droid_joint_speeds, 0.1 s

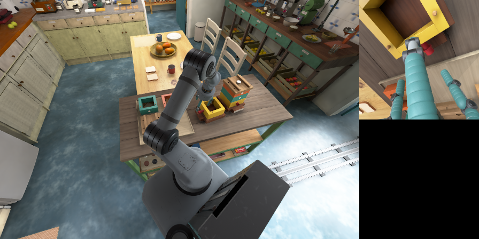R joints -7 82 47 95 13 32 0, 381 -414 139, 21 -14 -97, -95 18 -24, 92. Torso joints 861. Base. Head -41 55. Camera -6 122 864, 43 -38 -82, -65 -76 0

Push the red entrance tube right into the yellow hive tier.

[0.11, -0.02, 0.21, -0.21, 0.24, 0.20, -0.57, 0.28, 0.000, 0.000, 0.000, 0.00, 0.00, 0.00]
